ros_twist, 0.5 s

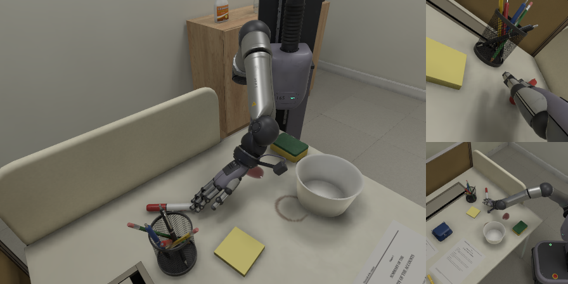R 634 -185 751, 21 5 -98, 41 -91 4, 25, tips 46 87 63, 22 120 82, 4 129 86, -15 121 82. Camera 1034 -151 1262, -78 -13 -61, -12 99 -5

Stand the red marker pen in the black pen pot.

twist: {linear: {x: 0.002, y: 0.084, z: 0.004}, angular: {x: 0.08, y: 0.00, z: -0.07}}
gripper: {position: 0.023}
thumb: {thumb_x: 0.000, thumb_y: 0.000, thumb_z: 0.000}
index: {index_x: 0.000, index_y: 0.000, index_z: 0.000}
middle: {middle_x: 0.001, middle_y: 0.001, middle_z: -0.003}
ring: {ring_x: -0.001, ring_y: 0.005, ring_z: -0.005}
